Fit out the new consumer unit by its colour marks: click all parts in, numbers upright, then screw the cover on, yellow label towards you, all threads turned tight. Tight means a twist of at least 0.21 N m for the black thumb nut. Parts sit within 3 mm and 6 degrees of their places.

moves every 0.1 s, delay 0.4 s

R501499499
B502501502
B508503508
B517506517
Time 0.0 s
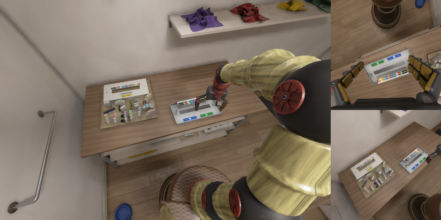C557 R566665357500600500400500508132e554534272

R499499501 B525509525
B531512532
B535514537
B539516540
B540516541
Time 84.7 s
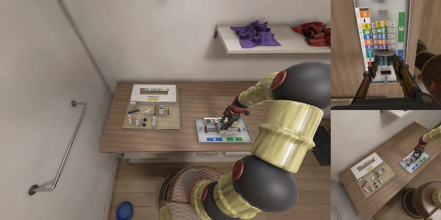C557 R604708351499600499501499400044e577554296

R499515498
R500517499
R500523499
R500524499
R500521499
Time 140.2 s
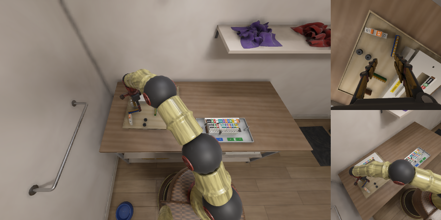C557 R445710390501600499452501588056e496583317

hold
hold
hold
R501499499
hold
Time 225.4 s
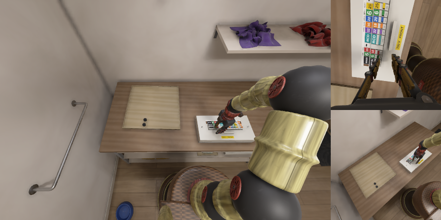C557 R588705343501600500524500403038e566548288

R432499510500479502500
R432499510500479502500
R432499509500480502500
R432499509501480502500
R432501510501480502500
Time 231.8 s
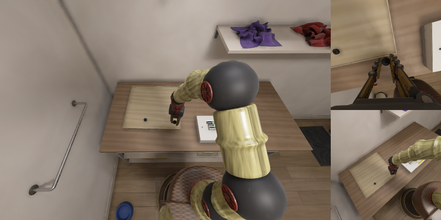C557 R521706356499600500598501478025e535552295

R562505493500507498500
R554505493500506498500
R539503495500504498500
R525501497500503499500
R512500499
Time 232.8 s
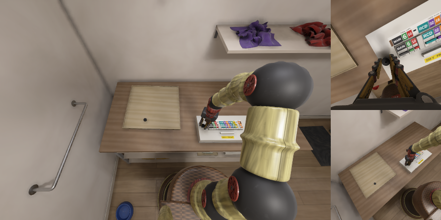C557 R569710351499600500591501459025e559552294

R501504501
R500506500
R500507499
R500506499
R501506499
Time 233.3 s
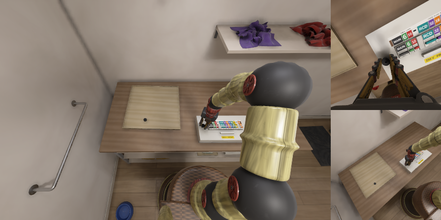C557 R569710352500600500591500459025e559552295

hold
hold
hold
R501499499500523500500
R501499499500546500500
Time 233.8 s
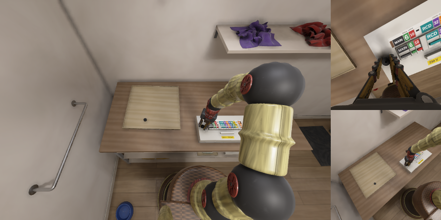C557 R569714352500600500591500459024e559554297

R501499499500557500500
R501499499500558500500
R501499499500558500500
R502499499500558500500
R502499498499559500500
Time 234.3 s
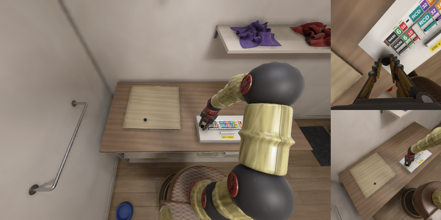C557 R569714352500600500568500426024e559554298

R502499498499559500500
R501499498500558500500
R501499498500558500500
R501499497500558500500
R501499497500559500500
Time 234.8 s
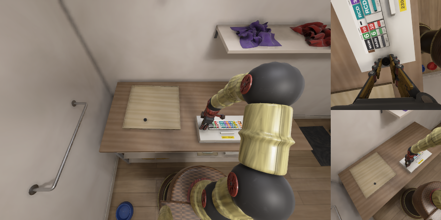C557 R569714352500600500471500404024e560554298

R501499497499559500500
R501499497500558500500
R501499497500558500500
R500499497500558500500
R500499497500559500500
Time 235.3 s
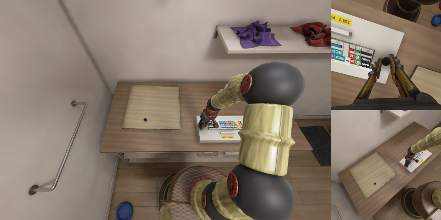C557 R569714351500600500403500477024e559554297

R500499497500559501500
R500499497500558501500
R500499498500558500500
R499499498500558500500
R499499498500559500500
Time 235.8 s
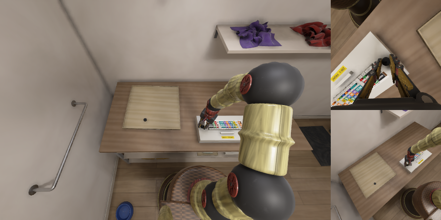C557 R569714351500600500438500579024e559554297

R499499498500559500500
R500499498500558500500
R500499499500558500500
R500499499500558500500
R500499499500559500500
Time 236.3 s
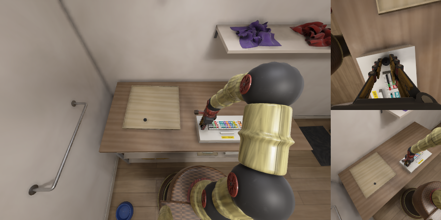C557 R569714351500600500526500596024e559554297

R500499499500555500500
R500499499500535500500
R500499499500514500500
hold
hold
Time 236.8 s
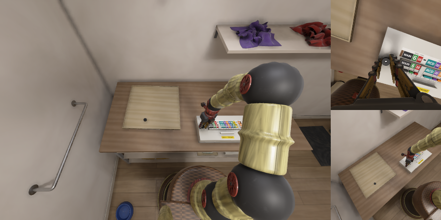C557 R569714351500600500598500518024e559555298

R500499499500500500510
R500499499500500500509
hold
hold
hold
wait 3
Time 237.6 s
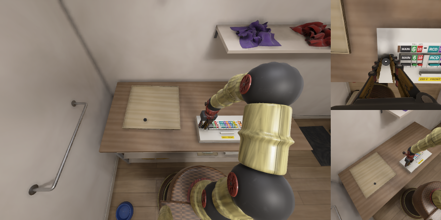C557 R569714352500600500600500505025e559555298

R501498499500496500500
R501498499500475500500
R501498499500453500500
R501498498501441500500
R501498498501438501500
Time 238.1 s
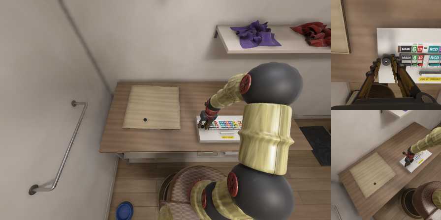C557 R569714351500600500600500506034e559555298

R501499498500438501500
R501499499500438500500
R501499499500438500500
R500498499500438500500
R500498498500438500500
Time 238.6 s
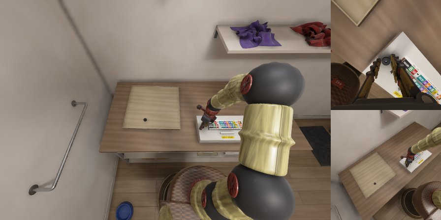C557 R569714351500600500550500587034e559554297

R501498499500438500500
R501499499500438500500
R501499499500438500500
R500499499500437500500
R500498499500438500500
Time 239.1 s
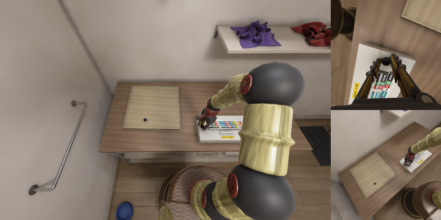C557 R569714351500600500455500589034e559554297

R500499499500438500500
R501499499500438500500
R501499499500438500500
R500498499500438501500
R500498499500438501500
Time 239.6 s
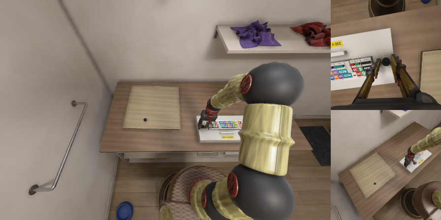C557 R569714351500600500400500500034e559554297

R501498499501438500500
R501499499501438500500
R500499499500438500500
R500499499500438500500
R500498499500438500500
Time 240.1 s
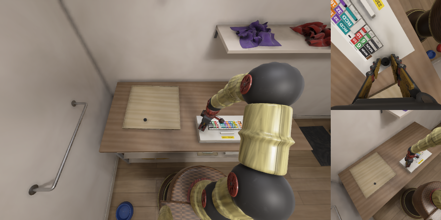C557 R569714351500600500455500410034e559555298

R501498499500438500500
R500498499500442500500
R500499499501462500500
hold
R501499498500497500500
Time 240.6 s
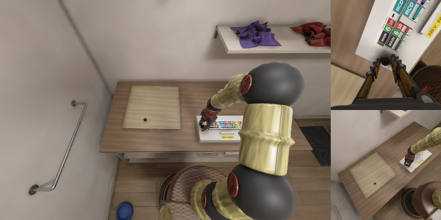C557 R569714351500600500568500427034e559555297

R501498499
hold
R500498499500501500481
hold
hold
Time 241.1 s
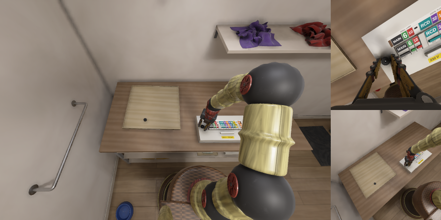C557 R569714351500600500589500455034e559554297

R501499499
R501499499
hold
hold
hold
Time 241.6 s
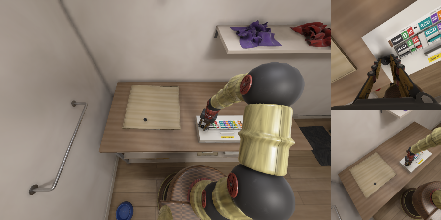C557 R569714351500600500589500454027e559554297

R502499499500504500500
R501499499500524500500
R501499499500547500500
R502499499500560500500
R502499498500562500500
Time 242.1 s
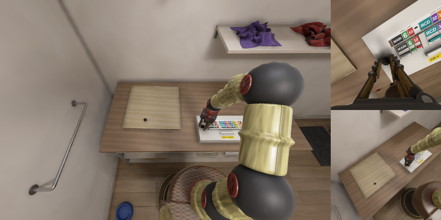C557 R569714351500600500588500452025e559554297

R502499498500562500500
R502499498500562500500
R502499498500562500500
R502499498500562500500
R502499498500562500500
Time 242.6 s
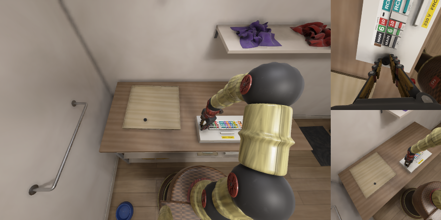C557 R569714351500600500521500402025e560554297

R502499497500563500500
R502499497500563500500
R502499497499562500500
R501499497499562500500
R501499497499562500500
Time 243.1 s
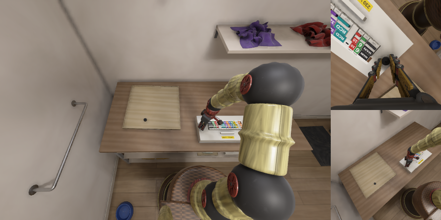C557 R569714351500600500423500437025e560554297

R501499497500562500500
R501499497500562500500
R501499497499562500500
R501499497499563500500
R500499497500563500500
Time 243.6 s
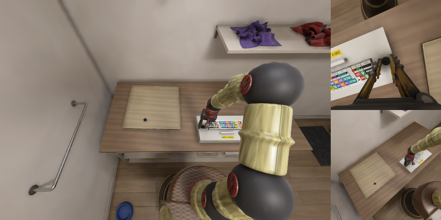C557 R569714351500600500414500551025e559554297

R500499497500562500500
R500499498500562500500
R500499498500562500500
R500499498500562500500
R500499498500562501500
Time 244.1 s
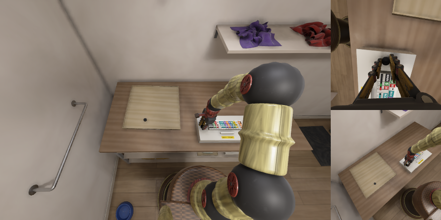C557 R569714351500600500506500600025e559554297

R500499498500562500500
R500499498500558500500
R501499499500538500500
R501499499
R501499499500503500500
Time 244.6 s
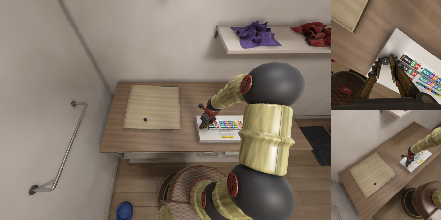C557 R569714351500600500592500539025e559554297

hold
hold
R501499499500499500510
R501499499500499500509
R501499499500500500500
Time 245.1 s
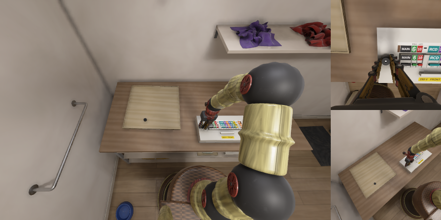C557 R569714351500600500600500506025e559554297

hold
hold
hold
R500498499500496500500
R500498499500477500500
R501499499500456500500
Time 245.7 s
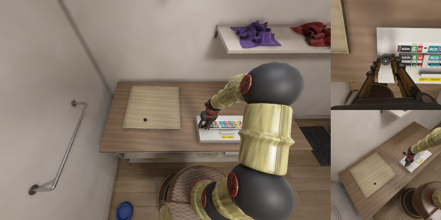C557 R569715351500600500600500506034e559555298

R501499499500444500500
R501499499500442500500
R500498499500442500500
R500498499500442500500
R500498499500441501500
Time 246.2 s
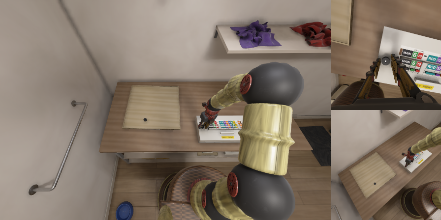C557 R569715351500600500589500546034e559555298

R501499499500441501500
R501499499500442500500
R501499499500442500500
R500498499500442500500
R500498499500442500500
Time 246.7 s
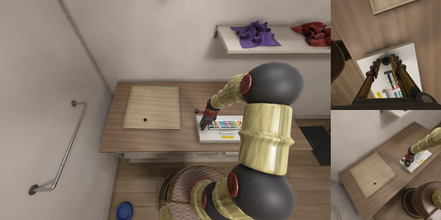C557 R569715351500600500505500600034e559555298

R500498499500442500500
R501499499500442500500
R501499499500441500500
R501499499500441500500
R500498499500442501500
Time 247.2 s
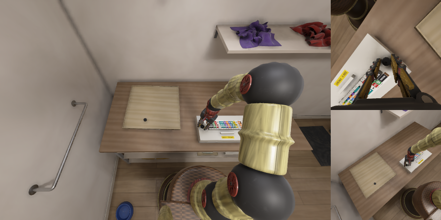C557 R569715351500600500417500556034e559555298

R500498499500442501500
R500498499501442500500
R501499499501442500500
R501499499500442500500
R501499499500442500500
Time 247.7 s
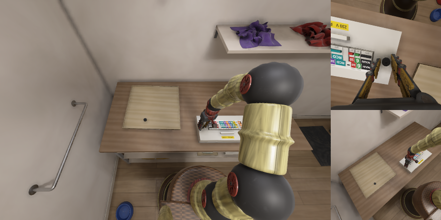C557 R569715351500600500410500457034e559555298

R500498499500441500500
R500498499500441500500
R500498499500442500500
R500499499501442500500
R500499499501442500500
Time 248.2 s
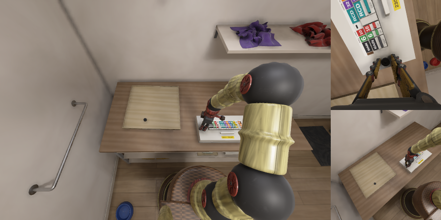C557 R569715351500600500492500400034e559555298

R501499499500446500500
R501498499500465500500
R501498499500486500500
hold
R500499499
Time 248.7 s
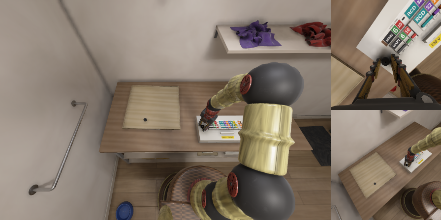C557 R569715351500600500575500434034e559555297

hold
hold
hold
R500499498
hold
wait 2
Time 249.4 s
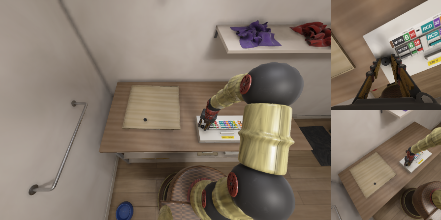C557 R569715351500600500592500460034e559555298

R500499499500500501481
hold
hold
R501498499
hold
hold
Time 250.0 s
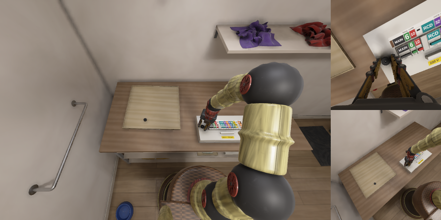C557 R569715351500600500592500460034e559555298

hold
hold
hold
hold
R502498499500513499500
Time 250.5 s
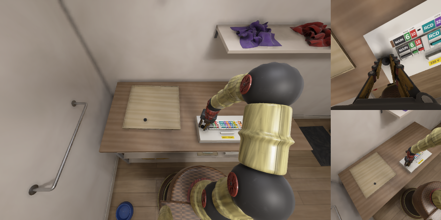C557 R569715351500600500592500460026e560555298

R501498499500536499500
R501498499500555500500
R502498499500562500500
R502498498500563500500
R502498498500563500500
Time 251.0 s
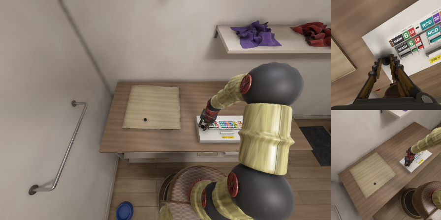C557 R569715351500600500586500449025e560555298

R502498498499563500500
R502498498499563500500
R502498497500564500500
R502498497500564500500
R501498497499563500500
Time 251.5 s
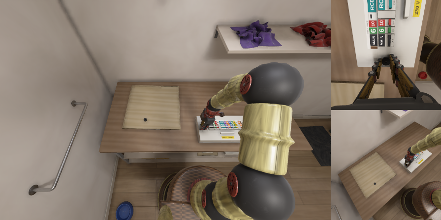C557 R569715351500600500484500401025e560555297

R501498497499563500500
R501498497499563500500
R501498497499563500500
R501498497500563500500
R500498497500563500500
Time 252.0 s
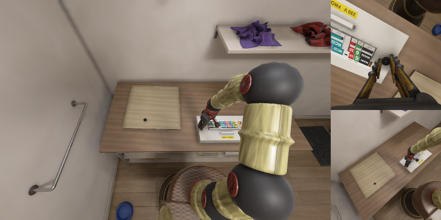C557 R569715351500600501404500471025e559555297

R500498497500563501500
R500498497500563501500
R500498497500564501500
R500498498500564501500
R500498498500563500500
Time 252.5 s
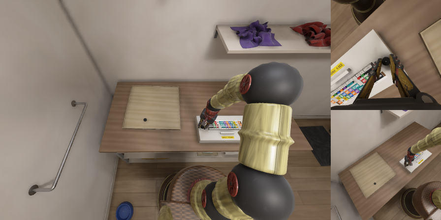C557 R569715351500600500432500573025e559555297

R500498498500563500500
R500498498500563500500
R500498498500563500500
R500499499500563500500
R500499499500563500500
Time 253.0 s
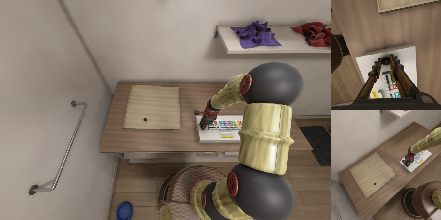C557 R569715351500600500537500593025e559555298

R501499499500549500500
R501498499500525500500
hold
R501498499500501500500
hold
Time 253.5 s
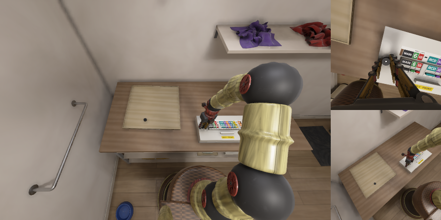C557 R569715351500600500599500514025e559555298

hold
R501498499500500500510
R501498499500500500509
hold
hold
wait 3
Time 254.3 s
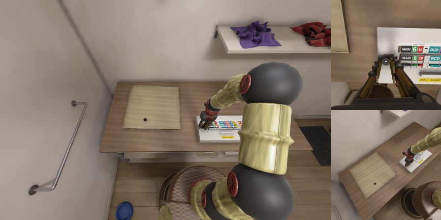C557 R569715351500600500600500507025e559555298

hold
R500499499500486500500
R501499499500463500500
R501499499500445501500
R501499499500439501500
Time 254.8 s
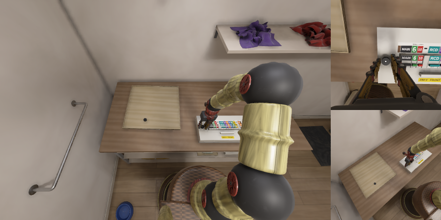C557 R569715351500600500600500507034e559555298

R500498499500438500500
R500498499501438500500
R500498499501438500500
R501499498500438500500
R501499499500438500500
